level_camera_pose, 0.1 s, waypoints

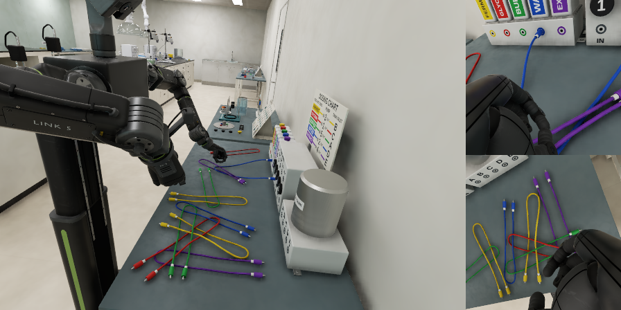R -114 265 509, -19 32 93, 41 88 -22, 11, tips 14 23 91, 15 56 92, 5 37 62, -8 34 55, -18 33 50. L -8 570 1145, 28 89 -36, -78 0 -63, 0, tips 14 -33 90, 16 -43 91, 5 -36 58, -8 -35 51, -18 -33 46. Base. Camera 628, 4 41 91, 100 -9 0
R472566377481532593541588478011t500500500i500500500m500500500r500500500l500500500 L498642536528589464422500437000t500500500i500500500m500500500r500500500l500500500 B500500500

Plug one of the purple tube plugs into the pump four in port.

R472566377482532593541588478010i500499500r499500500l500500501 L497641538528589465422500437000t500504500i499494500m500500502r500500502l500500502 B500500499
